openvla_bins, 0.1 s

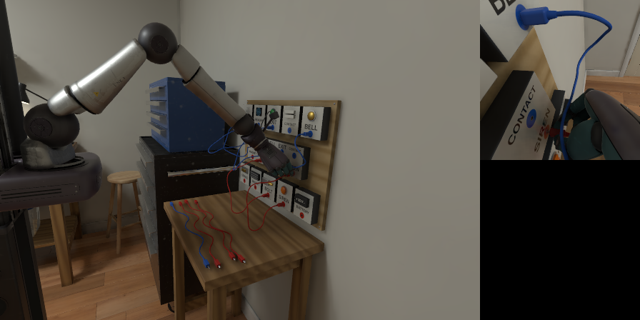R 175 43 862, 50 60 62, 42 46 -78, 0, tips 9 39 123, 16 59 126, 7 45 63, -10 43 56, -22 42 51. Base. Camera 456, 4 -97 -23

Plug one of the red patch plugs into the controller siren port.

126 129 127 128 128 128 0 127 117 131 126 139 132 128 127 130 128 128 130 128 128 129 128 128 128
